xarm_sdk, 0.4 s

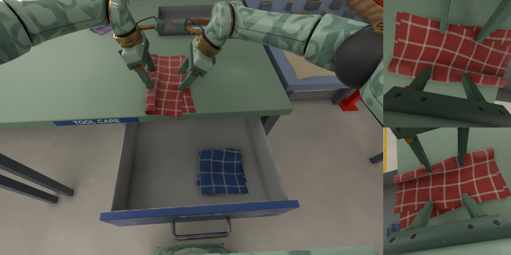R 630 2 878, 2 55 -83, 100 -2 1, 72. L 645 102 879, -1 -24 -97, -100 3 0, 72. Base. Head -3 56. Camera 176 -4 1270, 56 -3 -83, -5 -100 0
right.set_servo_cartesian([630.0, 1.9, 878.1, 179.6, -33.7, 89.0])
right.set_gripper_position(557)
left.set_servo_cartesian([644.7, 101.7, 879.2, 179.9, -14.0, -91.7])
left.set_gripper_position(559)
base.move(0.0, 0.0, 0.0)
head.move(-3.1, 56.1)

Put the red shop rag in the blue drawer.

right.set_servo_cartesian([630.7, 1.8, 874.5, 179.5, -33.7, 89.0])
left.set_servo_cartesian([644.1, 101.3, 874.9, 179.9, -14.0, -91.6])
base.move(0.2, 0.0, 0.0)
